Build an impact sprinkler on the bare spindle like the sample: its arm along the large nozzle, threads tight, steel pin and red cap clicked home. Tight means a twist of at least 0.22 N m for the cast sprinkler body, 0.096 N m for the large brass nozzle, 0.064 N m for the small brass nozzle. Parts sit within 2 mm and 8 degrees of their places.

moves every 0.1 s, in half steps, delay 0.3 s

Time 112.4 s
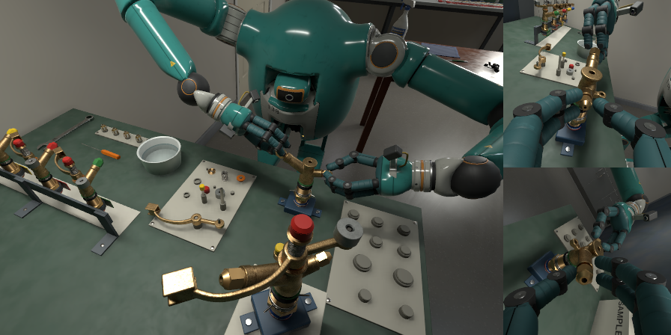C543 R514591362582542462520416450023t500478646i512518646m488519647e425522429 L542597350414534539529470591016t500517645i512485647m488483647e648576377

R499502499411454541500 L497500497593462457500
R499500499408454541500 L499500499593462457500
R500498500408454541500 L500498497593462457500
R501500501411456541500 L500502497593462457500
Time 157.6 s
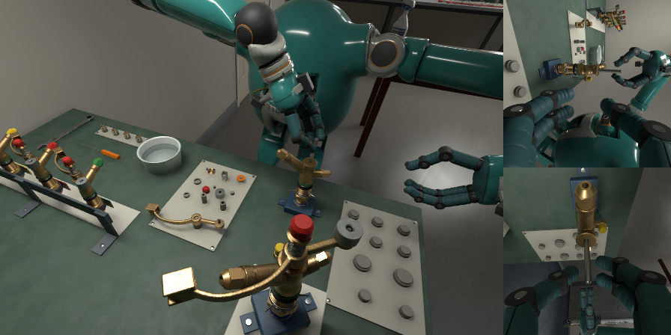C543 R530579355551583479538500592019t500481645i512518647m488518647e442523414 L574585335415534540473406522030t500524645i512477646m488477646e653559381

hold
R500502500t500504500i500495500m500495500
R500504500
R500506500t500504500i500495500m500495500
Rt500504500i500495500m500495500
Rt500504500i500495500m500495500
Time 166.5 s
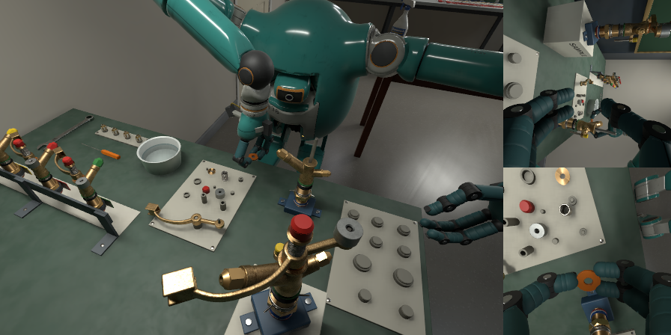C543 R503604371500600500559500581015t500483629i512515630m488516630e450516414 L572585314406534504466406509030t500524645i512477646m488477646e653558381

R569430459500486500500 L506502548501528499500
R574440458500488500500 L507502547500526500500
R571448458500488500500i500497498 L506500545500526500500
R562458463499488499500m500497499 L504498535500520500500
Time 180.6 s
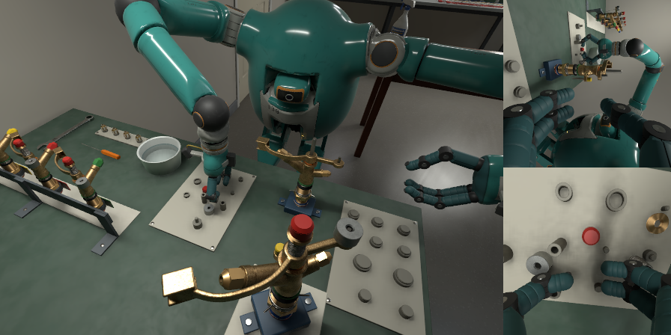C543 R478627362500600500515500599029t500476629i512523631m488523631e435535413 L574585335414534539473406521030t500524645i512477646m488477646e653559381

R486492466500400500500
R487498470500400500500e506516492
R490506473499402499500e506516492
R493516482499414499500
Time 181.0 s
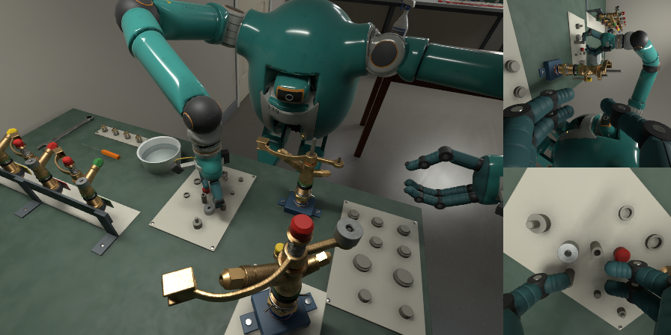C543 R475624355500600500455500589035t500473629i512526630m488526631e434539413 L574585335414534539473406521030t500524645i512477646m488477646e653559381

R497520492500432500500
R500514497500460500500
hold
R500500500500498500500
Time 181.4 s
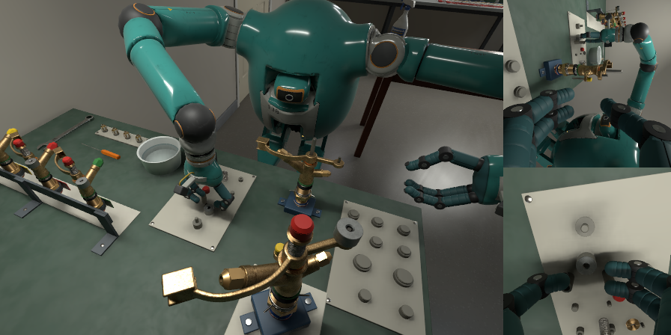C543 R472626349500600500406500533035t500473629i512526630m488525630e435545410 L574585335414534539473406521030t500524645i512477646m488477646e653559381

R500500500
hold
R500504500
R501516499
R503530497
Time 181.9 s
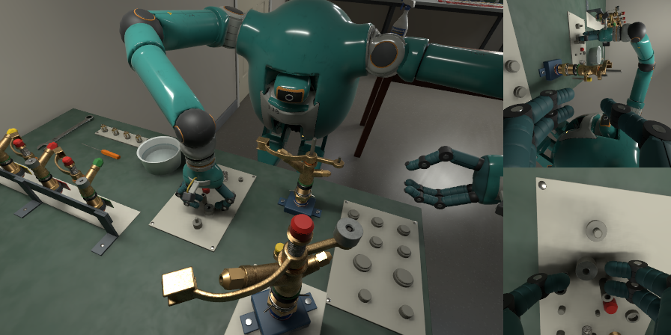C543 R473627349500600500402500522035t500473629i512526630m488526631e435546410 L574585335414534539473406521030t500524645i512477646m488477646e653559381

R501526499
R500512500
hold
hold
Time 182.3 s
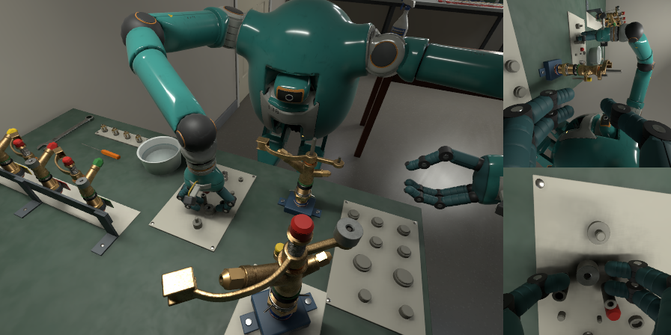C543 R473630349500600500402500522035t500473629i512526630m488526631e435548409 L574585335414534539473406521030t500524645i512477646m488477646e653559381

hold
R500502500t500506500i500496500m500496500
R500504500t500512500i500488500m500488500
hold
Rt500501499i500500499m500499499
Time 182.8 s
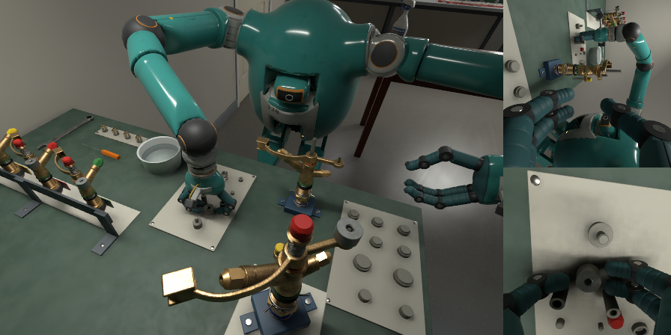C543 R473632349500600500402500522035t500473629i512526630m488526631e436549409 L574585335414534539473406521030t500524645i512477646m488477646e653559381

Rt500504496i500498497m500497496
Rt500511492i500493495m500492494
Rt500515491i500488494m500488493
hold
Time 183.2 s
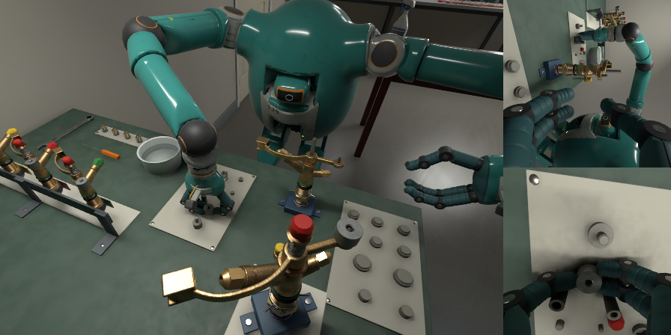C543 R473632349500600500402500522020t500481629i512519630m488518631e436549409 L574585335414534539473406521030t500524645i512477646m488477646e653559381

Rt500515492i500486494m500485494
R500498500t500512494i500488496m500488496
R500492500t500510495i500490496m500490496
R504482499500502500500
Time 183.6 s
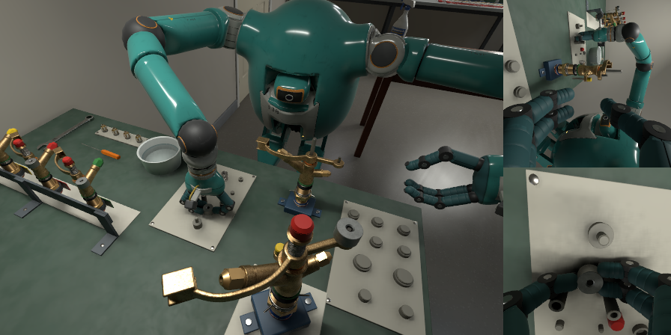C543 R473632349500600500402500522018t500483628i512518629m488518629e436549409 L574585335414534539473406521030t500524645i512477646m488477646e653559381

R520462491500512500500i500491495
R540446486500526500500
R558432482500542500500t500509496m500491496
R566424482500552500500t500510495
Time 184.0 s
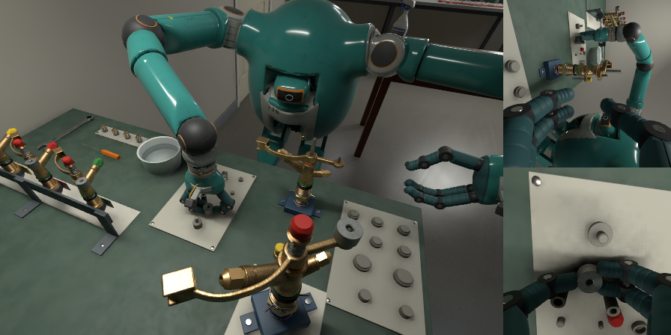C543 R473631349500600500403500523017t500483628i512518630m488517630e436548409 L574585335414534539473406521030t500524645i512477646m488477646e653559381

R572418482500556500500t500511494i500490495m500490495
R574416483501558501500t500513493i500489494m500489494e564454484
R572418484501558501500m500488494e566454487
R572418487499556501500t500514492i500487493m500487493e566454490
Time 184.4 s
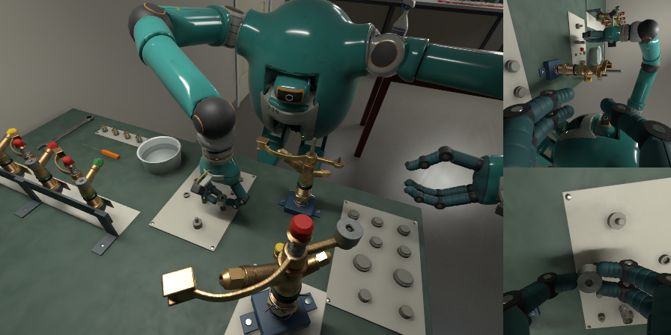C543 R484617345500600500413500549017t500483629i512518630m488517630e443541406 L574585335414534539473406521030t500524645i512477646m488477646e653559381

R575422493500556500500
R578418496500558500500
R581426501500558500500
R585430503500556500500
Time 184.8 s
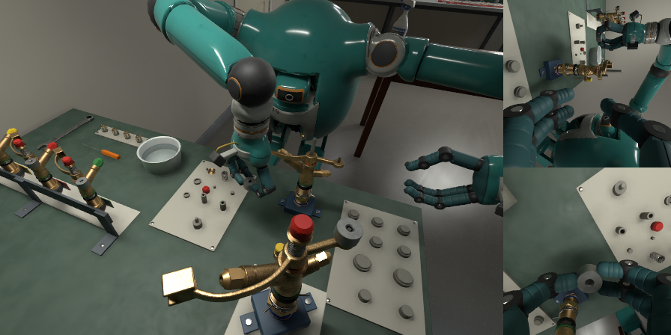C543 R502596342500600500446500584017t500483629i512518630m488517630e461529403 L574585335414534539473406521030t500524645i512477646m488477646e653559381

R589442507500556500500
R591456511501558501500
R588476514501558501500
R582496517499556501500t500514493m500488494
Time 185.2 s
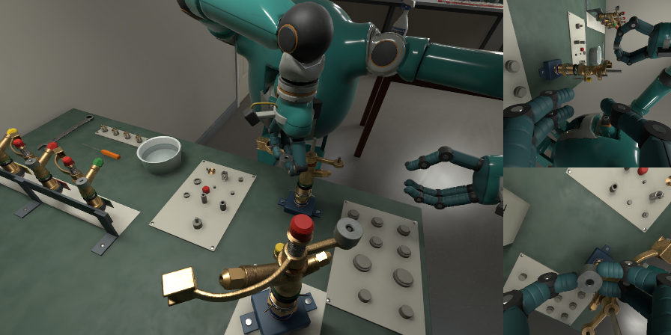C543 R518582342500600500481500598017t500483629i512518630m488517630e473524403 L574585335414534539473406521030t500524645i512477646m488477646e653559381

R572510518499550501500
R557512517500540500500
R531510511500522500500t500512494i500488494m500489495
Rt500509496i500491495m500491496
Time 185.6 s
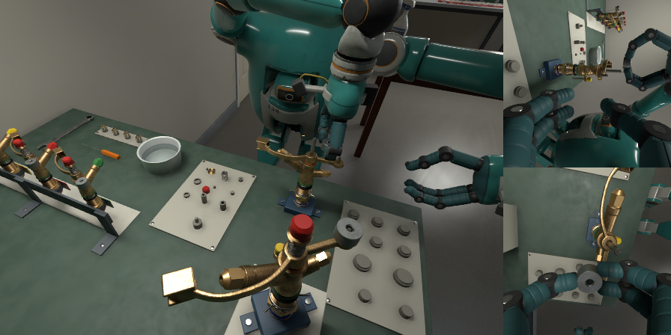C543 R537576345500600500523500597017t500483629i512518630m488517630e490522404 L575585335414534539473406521030t500524645i512477646m488477646e653559381

R500500500
hold
R500502500500500497500
R497512500501500496500
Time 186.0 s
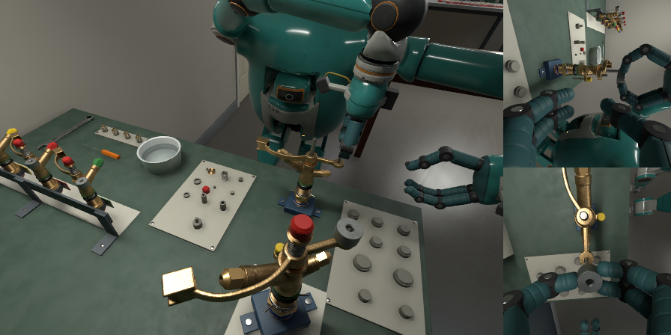C543 R545578348499600500541500591017t500483629i512518630m488517631e496523404 L575585335414534539473406521030t500524645i512477646m488477646e653559381

R492520500503500494500
R490522499503500494500
R496518499501500496500
R499518499500500497500
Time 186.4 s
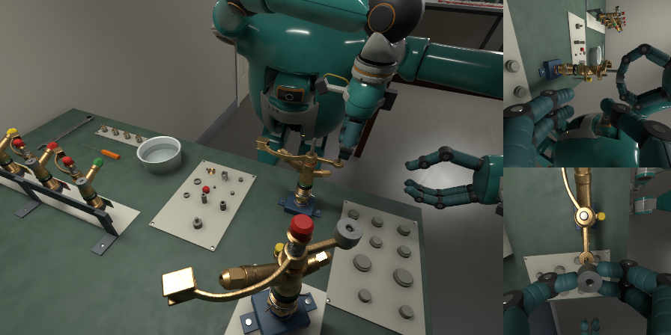C543 R545579348501600500541499591017t500483629i512518630m488517631e495523404 L575585335414534539473406521030t500524645i512477646m488477646e653559381

R500520500
R500524500
R501524501
R501516501
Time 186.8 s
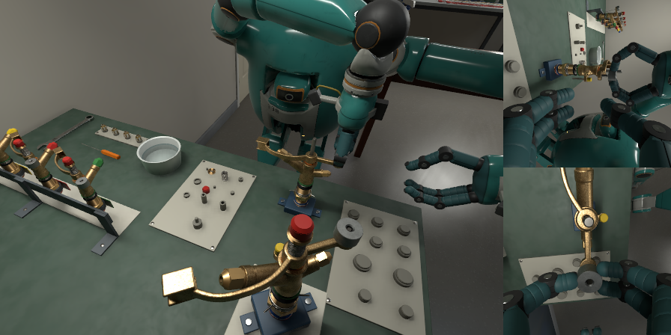C543 R544584348504600502541497591017t500483629i512518630m488517631e491525403 L575585335414534539473406521030t500524645i512477646m488477646e653559381

hold
hold
hold
Rt500504498i500495497m500496498
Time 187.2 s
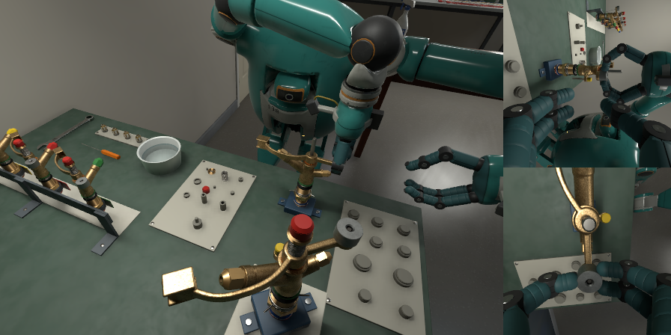C543 R544588348505600502541497591017t500483629i512518630m488517631e490526402 L574585335414534539473406521030t500524645i512477646m488477646e653559381

R500498500t500500499i500499500m500499500
Rt500498500i500502500m500502500
R500498500t500497500i500503500m500503500
R500496500i500503500m500503500
R499492499t500498500
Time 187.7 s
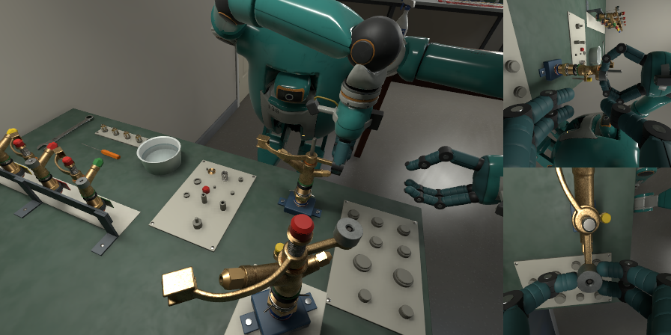C543 R544588348504600502541497591018t500482629i512518630m488518631e490526402 L574585335414534539473406521030t500524645i512477646m488477646e653559381

R499484499t500498500
R496476501500502500500
R475474514500508500500e475468511
R451478527501518501500
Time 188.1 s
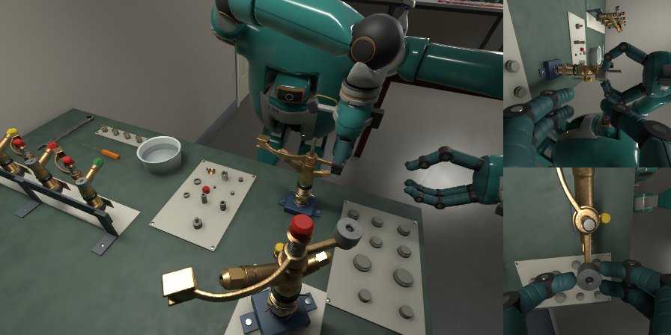C543 R544587348504600502541497591023t500480629i512521630m488520631e490526402 L574585335414534539473406521030t500524645i512477646m488477646e653559381

R429484540501528501500t500499500
R418486551501534501500
R411494558503538503500
R410498562501538504500
